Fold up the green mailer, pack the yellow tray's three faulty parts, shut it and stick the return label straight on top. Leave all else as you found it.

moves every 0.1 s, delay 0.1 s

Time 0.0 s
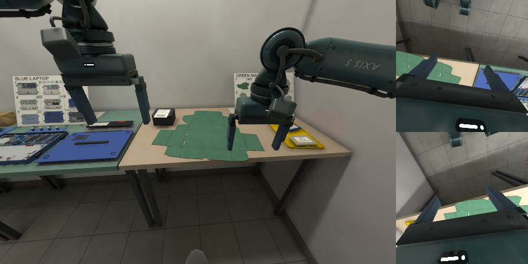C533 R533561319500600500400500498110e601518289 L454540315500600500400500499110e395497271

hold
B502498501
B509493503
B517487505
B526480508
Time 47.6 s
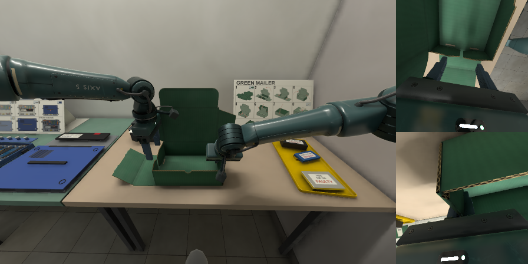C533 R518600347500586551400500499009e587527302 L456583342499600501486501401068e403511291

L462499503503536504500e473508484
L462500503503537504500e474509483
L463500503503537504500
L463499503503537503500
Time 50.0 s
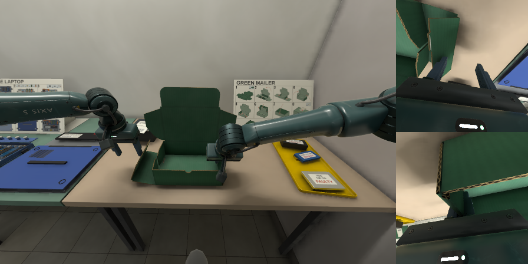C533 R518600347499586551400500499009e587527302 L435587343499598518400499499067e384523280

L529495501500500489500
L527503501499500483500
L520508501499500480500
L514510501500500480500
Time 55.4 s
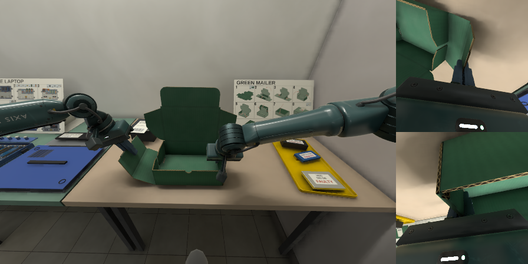C533 R519600347500586551400500499009e588527302 L440585342530594518405531500003e376532272

L530484499500500524500e542463532
L531488500500501523500
L529492500500501520500
L526496500500500518500
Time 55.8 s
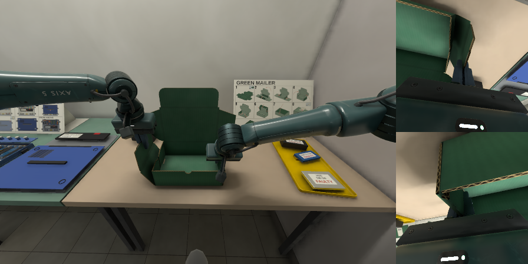C533 R518600347500586551400501499009e587527302 L452578342495598518400495500003e393517286

L521499500500500514500
L515501500500500509500
L501503500500501500500
L488505500500501492500
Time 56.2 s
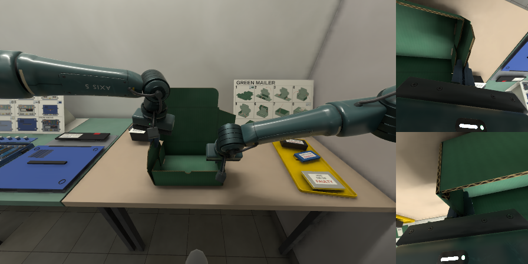C533 R518600347500586551400500499009e587527302 L459576342477596517403477500003e408511293

L478508500500500486500
L473511500500500483500
L474515500500500484500
L479515500500500487500e470517482
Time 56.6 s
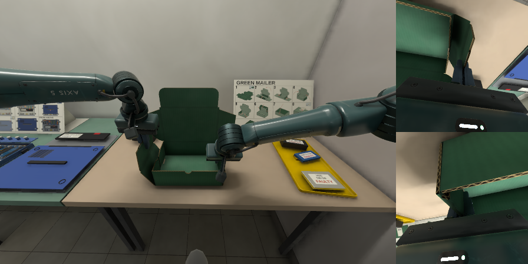C533 R518600347500586551400500499009e587527302 L449579342496598518400496500003e395516288

L489511500499500492500
hold
hold
hold
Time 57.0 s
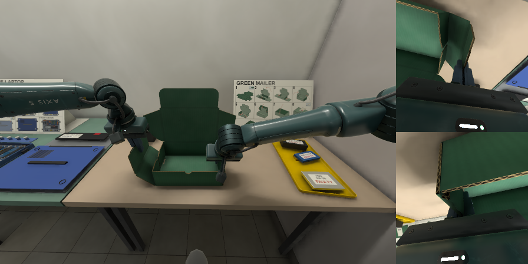C533 R518600347500586551400500499009e587527302 L445582342505598518400505500003e387521282

L501502500499500499540
L501502500499500499540
L501502500499500499540
L500501501500500500540
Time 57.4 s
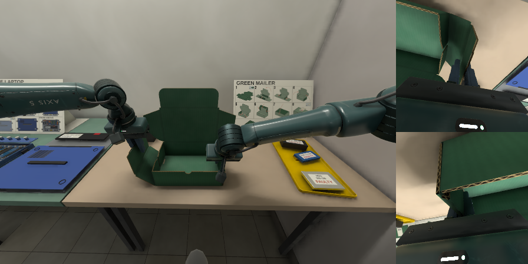C533 R518600347500586551400500499009e587527302 L445583342505598518400505500017e387521282

L500500501500500500540
L500500501500500500538
hold
L500501500
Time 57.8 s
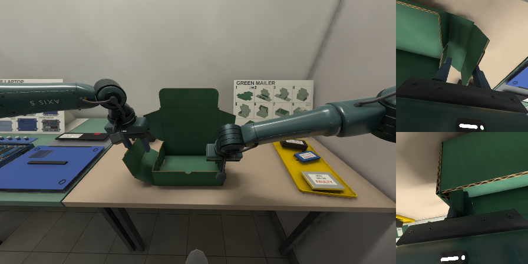C533 R518600347500586551400500499009e587527302 L445583342505598518400505500053e387521283

L500501500
hold
L500499501
L499496501
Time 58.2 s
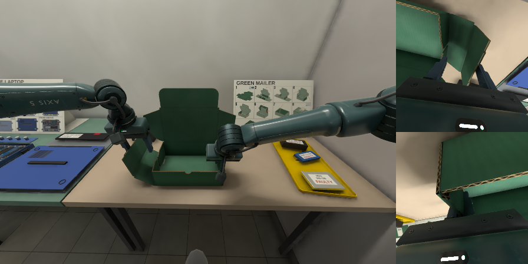C533 R518600347500586551400500499009e587527302 L445583342505598518400505500068e387521283

L499486501
L498472500
L492468501
L481475503499501501500
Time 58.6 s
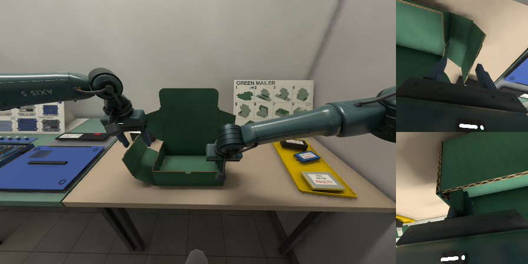C533 R518600347500586551400500499009e587527302 L444574342505598518400505500068e387519282

L470486505499500503500
L464495506500500504500e490501488
L469500505500500503500
L483501503500500502500
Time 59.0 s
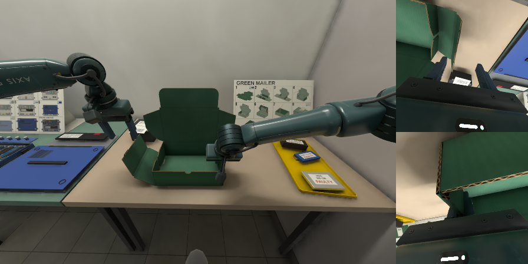C533 R518600347500586551400500499009e587527302 L432569344501598518400501500068e384518277

hold
hold
hold
L489512501
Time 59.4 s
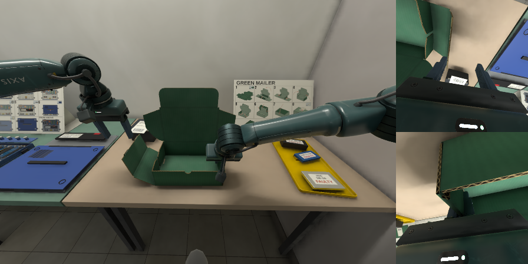C533 R518600347500586551400500499009e587527302 L430569344500598517400500500068e383519276

L480523501
L484529500
L496529501
L502530501
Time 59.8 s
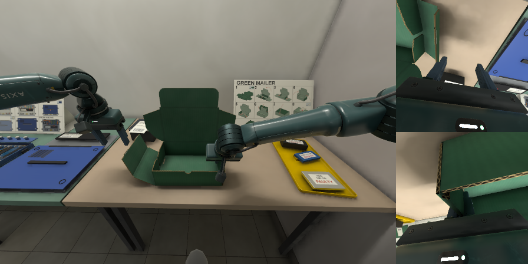C533 R518600347500586551400501499009e587527302 L424578344500598517400500500068e380523274

L505528501
L517516500e507498509
L530502500
L531494500
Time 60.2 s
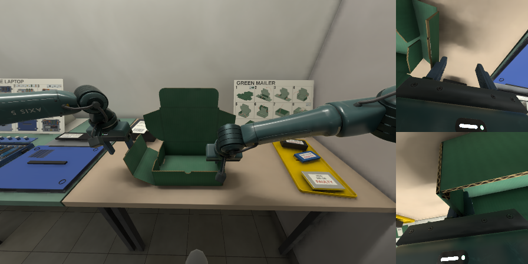C533 R518600347500586551400501499009e587527302 L429587344500598517400500500068e380526277

L523495500
L519495500
L520496500
L520499500500500497500
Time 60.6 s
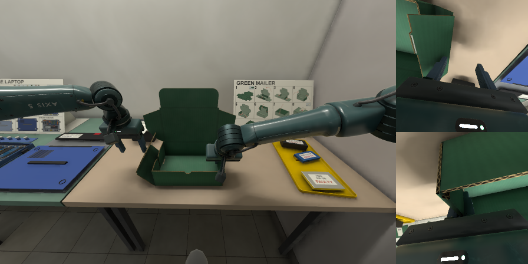C533 R518600347500586551400501499009e587527302 L439584344500598518400500500068e386522282

L520502500500500493500
L521505500500500487500
L521507500499501482500
L517509500499501480500e487515492
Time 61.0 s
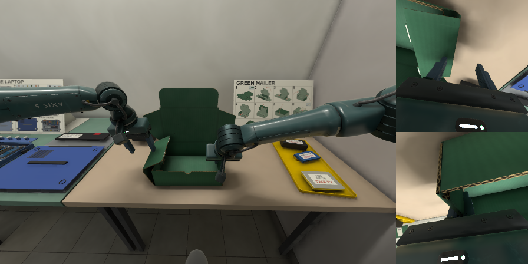C533 R518600347500586551400501499009e587527302 L448585344513597518401513500068e387524284

L511510501500500480500
L507509501500500482500
L504509501500500486500
L502507501500500492500
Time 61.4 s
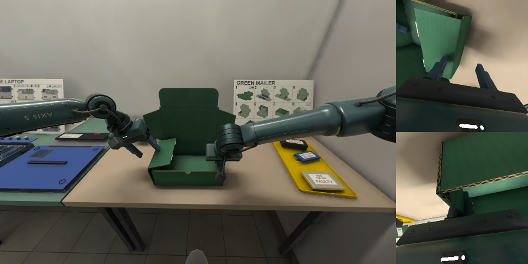C533 R518600347500586551400501499009e587527302 L453587344539590518408540500068e381531280

hold
L500503501
hold
L501503501500500501480
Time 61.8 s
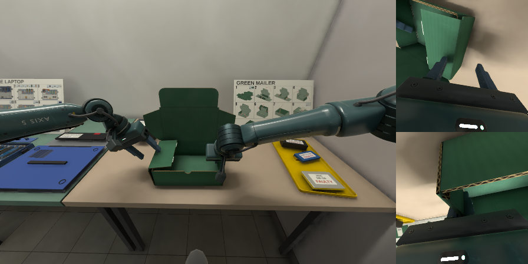C533 R518600347500586551400501499009e587527302 L453588344544588518411545500068e379533278

L508503501500500502500
L516503501499500504500
L521504500499500507500
L522505500500500510500
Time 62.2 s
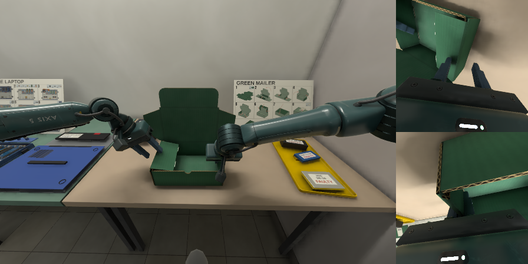C533 R518600347500586551400501499009e587527302 L458588344542589517410543500049e381532281

L520506501502500514500
L515507502504499516500
L509512504509498519500e528478516
L503516505513497520500
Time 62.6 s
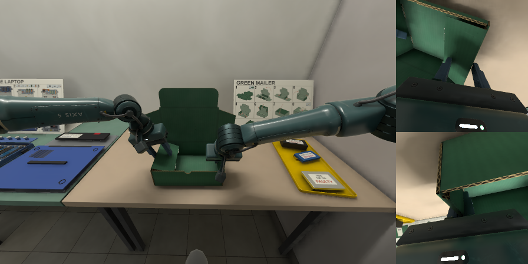C533 R518600347500586551400501499009e587527302 L465590344524595521403524500049e391527289

L501519506516498518500
L498520507517499513497
L490516506516499507496
L484511505512500502500
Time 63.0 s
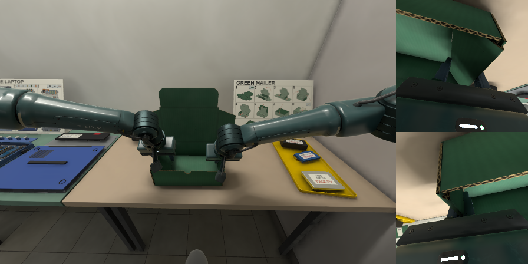C533 R518600347500586551400500499009e587527302 L465597346501590543400501500049e400520294

L487505503506500500500
L494502501
hold
L497501501
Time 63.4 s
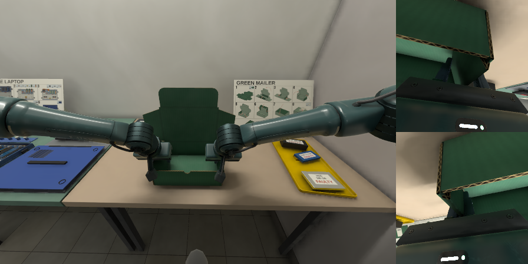C533 R518600347500586551400500499009e586527302 L461599347501586550400501501046e397522292

hold
hold
hold
L498500501500499501503
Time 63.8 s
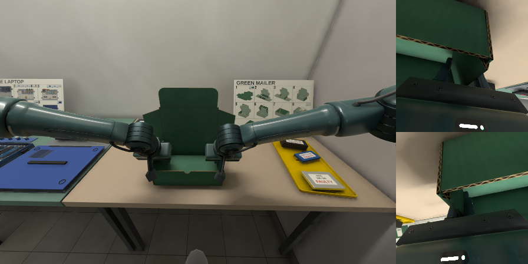C533 R518600347500586551400500499009e586527302 L461599347501586550400501501046e397522292

R502504500499500500507 L497501501500499502470
R504501500499500498500 L495502501500500504500
R507500500499501495500 L493502501499500506500
R509499501500501493500 L490502501500499507500
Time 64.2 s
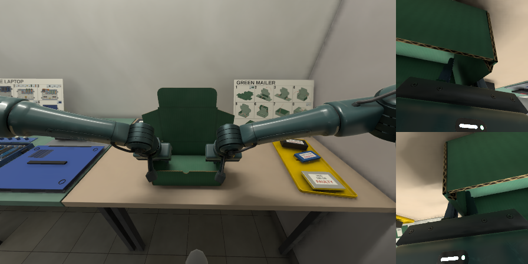C533 R518601346501587550400502499018e586527302 L461600346499586550400498501034e398521292

R511501501500501494500 L489502501500499507500
R511503501 L489503500
R512505501499501497507 L490503501
R511507501 L491505501
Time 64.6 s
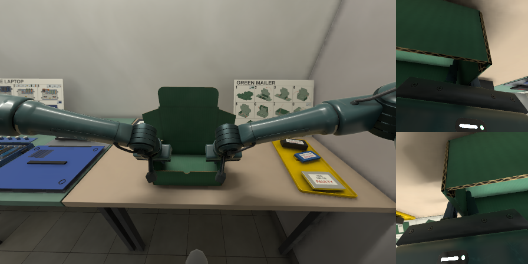C533 R519600347504586550400505499020e585526302 L459600347495586550400493501019e400521293

R511511501 L491507501
R510515501 L492510501500499502507
R510519501 L493515501
R510522501 L494520501
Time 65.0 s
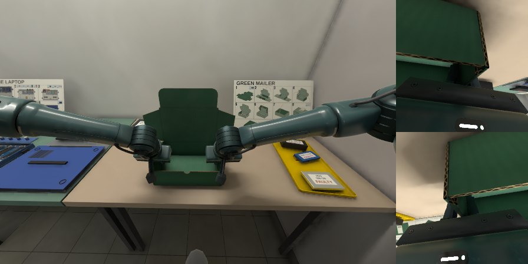C533 R519602347503586551400504498020e586527303 L459602347494587550400493500017e400522294

R510525501 L494523501
R510528501499502495500 L494525501
R510529501 L495527501
hold
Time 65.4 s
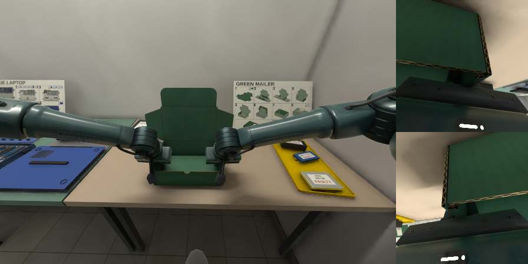C532 R519604348503587550400504498019e585529305 L459603348495587548400494501017e400523296

L494526502503500503510
R510527503
hold
L495525503504499502490
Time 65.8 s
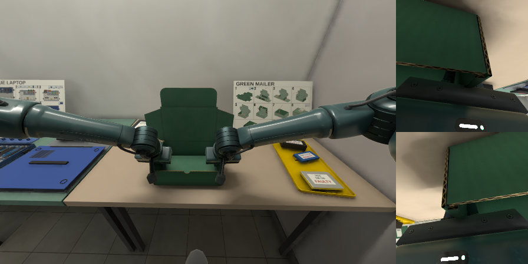C532 R519604348503588548400504498018e585529305 L459604348494588547400493501027e400523296

hold
L495525503
hold
hold
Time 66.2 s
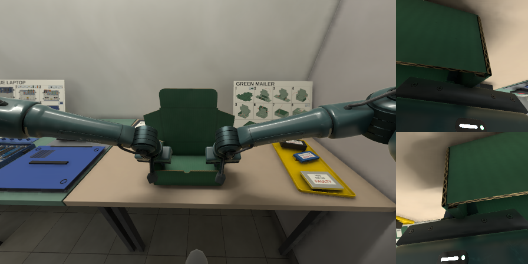C532 R519604348503588548400504498018e585529305 L459603348494588547400493501017e400523296

L495526503
R510527504 L495527503
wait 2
R505512503503502497500 L498518503
R502499503503502499500 L501511503e506501504
R501496504 L501509503
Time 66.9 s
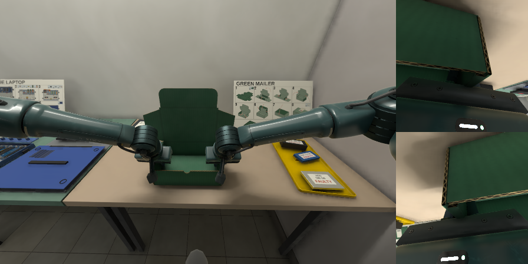C532 R519603347503588547400504499018e585528304 L459603347494588546400493501017e400523295

R501496504
hold
hold
R501501501500500500510
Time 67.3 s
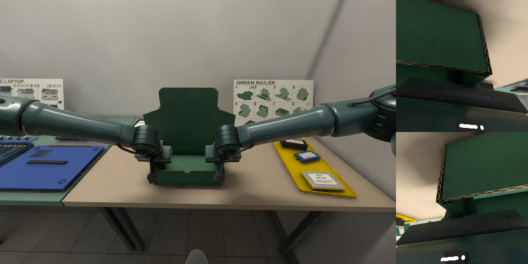C533 R519602347504587550400505500016e585527303 L459602347494587548400492501016e401522294

R501504501500500499500
R501509500500500497496
R501513500500500496500
R502518499
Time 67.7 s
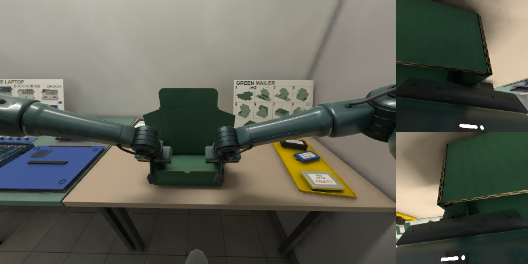C533 R519602347506586551400507500019e584528304 L459603347493587549400492501017e401522295

R503524499
R503529499
R503531500
hold
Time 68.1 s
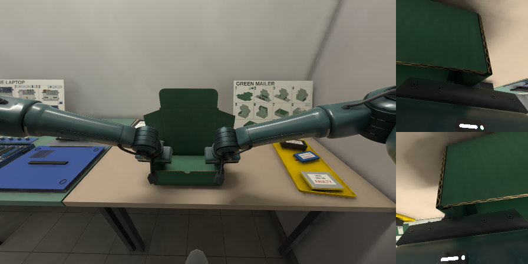C532 R519604348505587549400506499016e584529305 L459603348493587549400492501017e401522296

R504529501 L500512501
hold
hold
R501513502504502499540 L500510501501500501524
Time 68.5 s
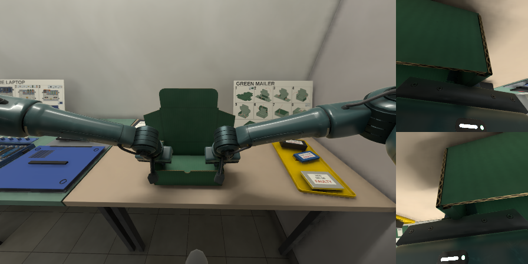C532 R519604347505588547400506499016e584529305 L459603348493587549400492501017e401522296

R499498502504502501540 L501509501
R498484503505501503540e504490495
R497471502504501504540 L500508502503499501500
R499461496494501503540
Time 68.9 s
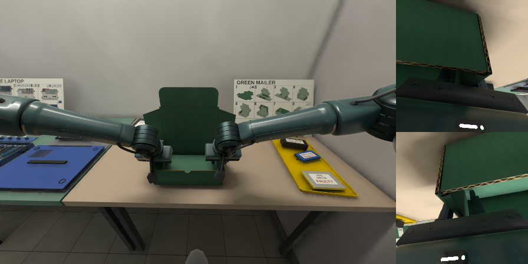C533 R518599346502588548400502500040e585527303 L459602347494587548400492501041e401521294

R504456489483502502540 L500508501
R516459489478511504539 L499504502502500499500
R528469491479522505500 L498497502501500497500
R540481495482531506500 L499486502501500495500
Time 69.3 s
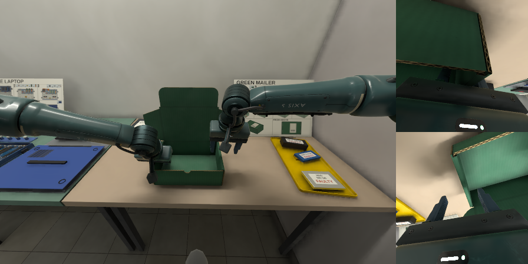C533 R522582343502597526401498512076e589520298 L459602347495587549400494501041e400521294

R545490497486535506500 L501475501501500494500
R550496497489536505500e526501483 L501470497495500496500
R552498495491535503500 L500469493489500499500
R553499492493532503500 L498468491485500500500
